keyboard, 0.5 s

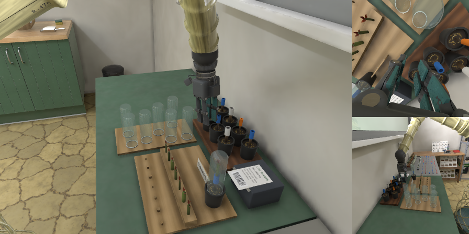R 117 481 731, 10 99 -11, 78 -1 62, 28. Base. Camera 644, 1 55 83, 100 -1 0

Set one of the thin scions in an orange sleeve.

> a50 f11 s17 k5 q19 l6
